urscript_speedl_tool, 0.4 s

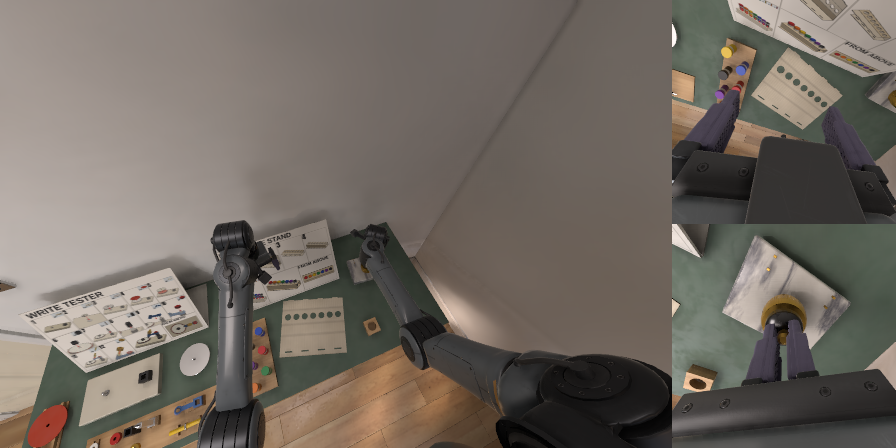R 138 869 410, 0 100 0, 51 0 86, 13. L -227 635 259, 0 100 0, 84 0 54, 94. Base. Camera 1793, 0 82 57, 100 0 0

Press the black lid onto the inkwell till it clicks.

speedl(in_tool([0.000, -0.001, 0.022, 0.00, 0.00, 0.00]), a=5) # right
rq_move(235) # right
speedl(in_tool([0.000, 0.000, 0.000, 0.00, 0.00, 0.00]), a=5) # left
rq_move(0) # left
set_base([0.000, 0.000, 0.000])
